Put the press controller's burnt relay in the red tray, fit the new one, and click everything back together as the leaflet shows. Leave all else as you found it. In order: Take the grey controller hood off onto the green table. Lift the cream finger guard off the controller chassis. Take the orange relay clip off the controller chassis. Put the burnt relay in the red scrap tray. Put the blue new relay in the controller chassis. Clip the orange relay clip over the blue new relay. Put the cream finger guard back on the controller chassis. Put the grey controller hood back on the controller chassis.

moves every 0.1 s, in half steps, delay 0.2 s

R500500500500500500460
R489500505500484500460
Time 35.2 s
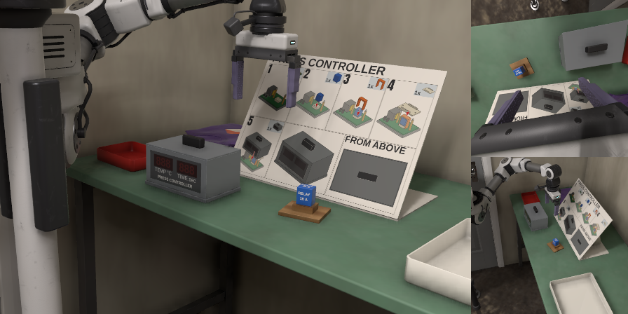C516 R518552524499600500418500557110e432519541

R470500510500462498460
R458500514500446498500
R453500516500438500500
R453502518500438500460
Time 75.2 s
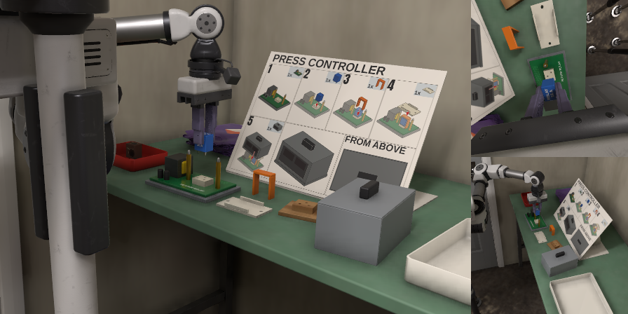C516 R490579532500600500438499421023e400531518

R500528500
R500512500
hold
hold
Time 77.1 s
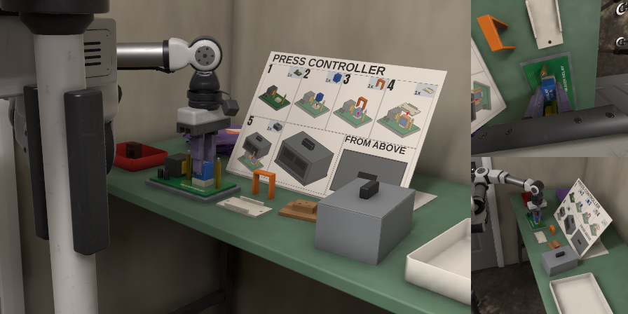C516 R489589532500600500438500421039e399536519

hold
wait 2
R502474500
R506448499
R529436496
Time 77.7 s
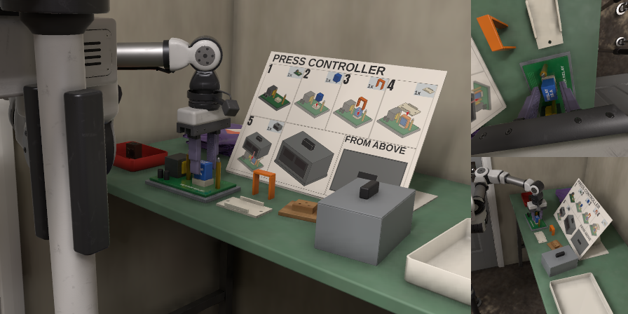C516 R490587532500600500438500421039e399535519

R554440491
R581458487
R597482485
R601508485
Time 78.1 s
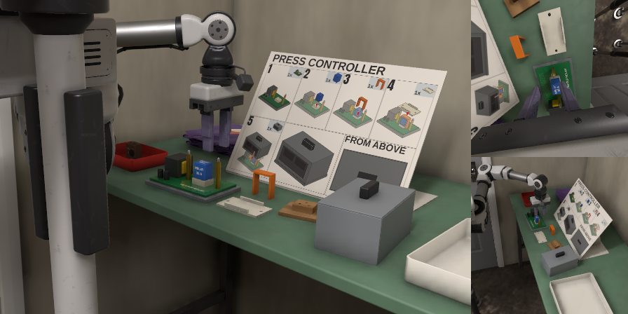C516 R503575529500600500438500421039e410528522

R591526486
R562538490
R531542494500500498500
R510528497
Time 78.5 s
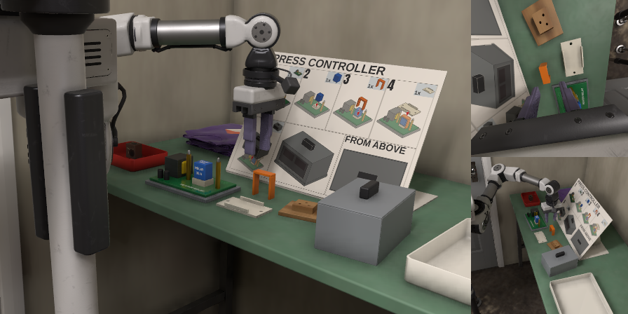C516 R520581527499600500438500421039e428527528

R502510500
R500502500
hold
R500502500
R500512502
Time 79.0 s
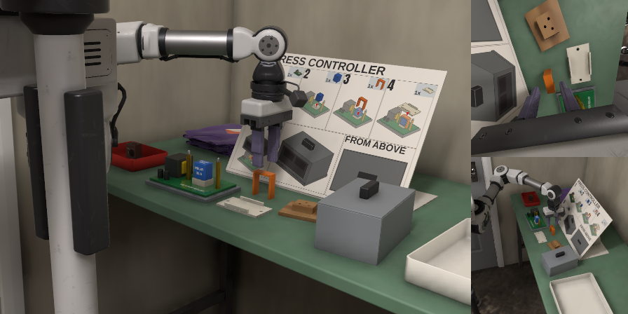C516 R520583526500600500438500421039e429529529

R500524502500502500500
R500524500
R500518500
hold
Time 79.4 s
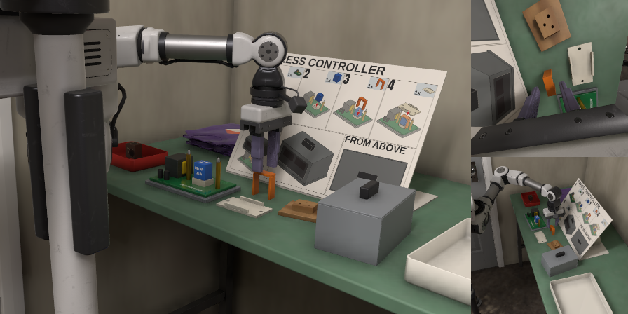C516 R520587527500600500438500422039e428531530

hold
R500500500
hold
R500500500500500500461
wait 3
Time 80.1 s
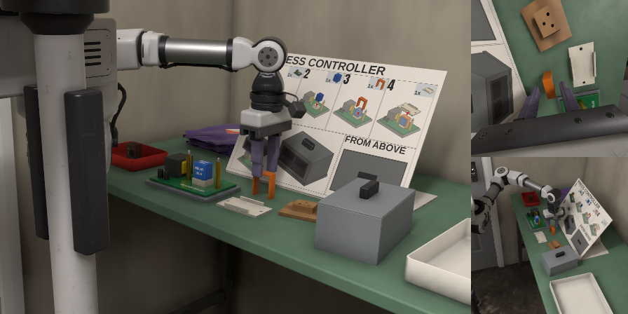C516 R520588527500600500438500422039e428531530

hold
hold
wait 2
R500488500
R498472500
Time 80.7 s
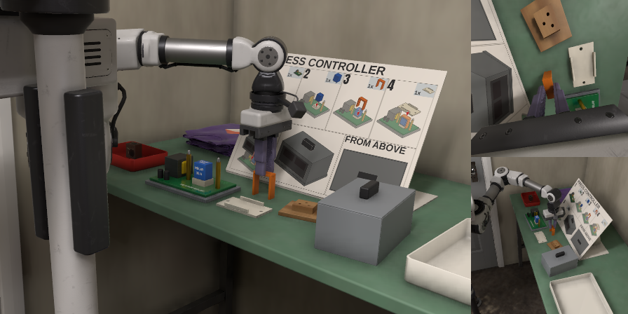C516 R520588527500600500438500422017e428531530

R492448501
R486430502
R469422504
R451422507
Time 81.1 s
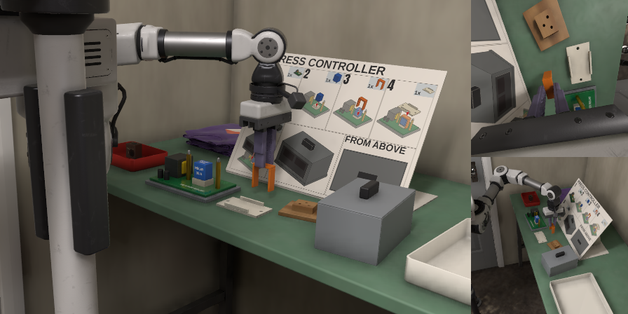C516 R519578527500600500438500422017e427527528

R430436511
R416456513
R409478514500498502500
R413496514
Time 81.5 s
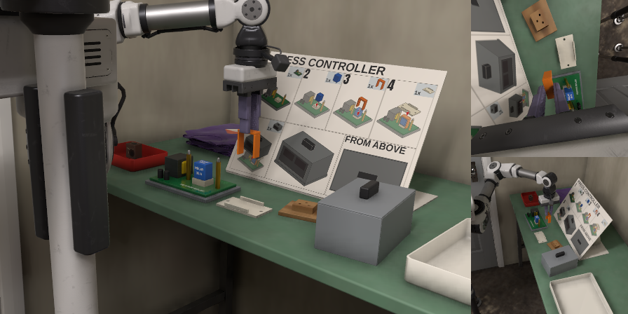C516 R505564529501600500438501422017e414523522

R434512511
R459522506
R482516502
R494506501
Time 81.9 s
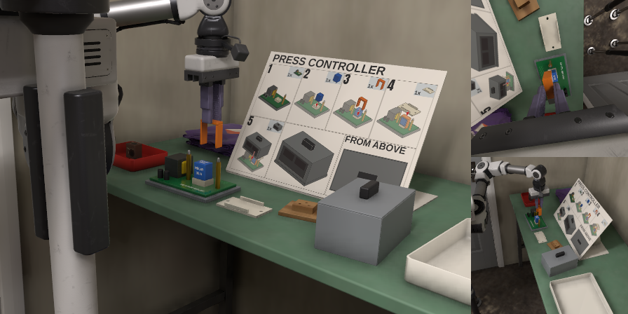C516 R491565531500600500438500421017e401526517

hold
hold
R500522500
R500546500
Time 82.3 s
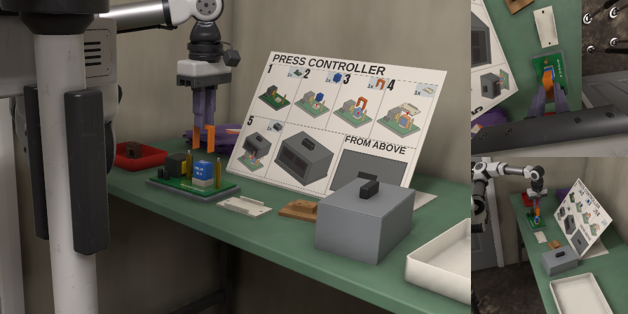C516 R489566532500600500438500421017e401527517

R500556500
R500554500
R502542500
R500528500
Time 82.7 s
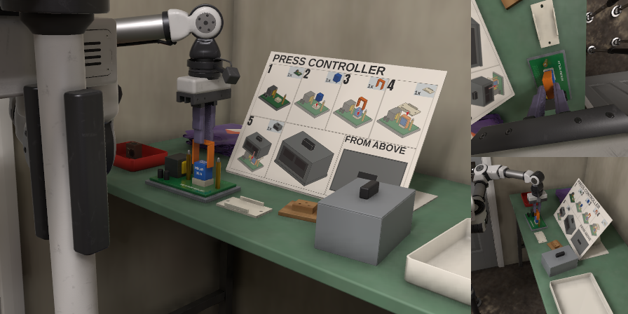C516 R489577532500600500438500421017e400532518

R500516500
R500512500
hold
R500502500
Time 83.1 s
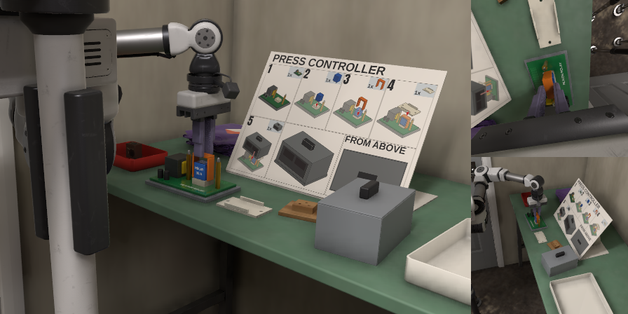C516 R489582532500600500438500421017e399534518

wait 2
R500506500
R500512500
R500514500
R500514500
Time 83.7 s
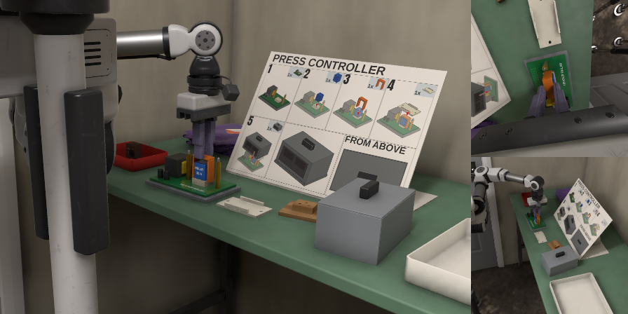C516 R489583532500600500438500421017e399535519

R500516500
R500520500500500500500
hold
hold
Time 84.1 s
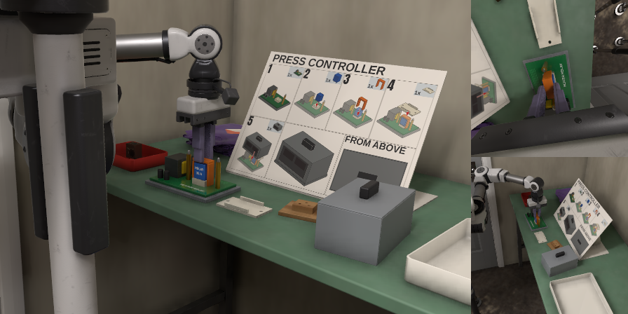C516 R489584532500600500438500421017e399535519

R500510500
R500502500
R500498500
hold
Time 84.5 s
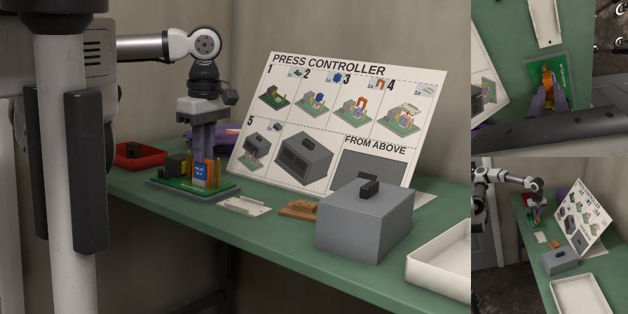C516 R489584532500600500438500421017e399535519

R500496500
hold
hold
R500498500500500500516
R500500500
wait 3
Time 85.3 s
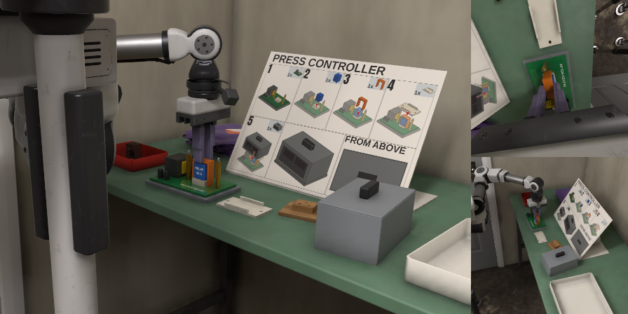C516 R489584532500600500438500421033e399535518

hold
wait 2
R500480498500500500536
R505460495
R517456480
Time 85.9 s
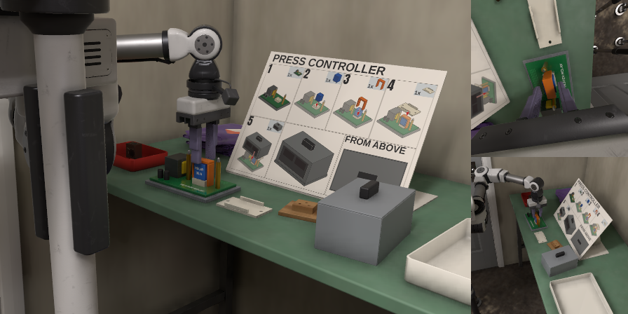C516 R489583532500600500438500421033e399534518

R533466464
R550486446
R559504435
R561522434
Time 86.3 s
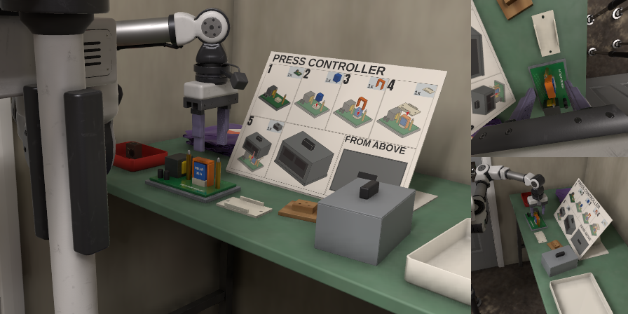C516 R496575524500600501438501421069e405529520

R557538437
R545554452498500500500
R533566466
R519560480
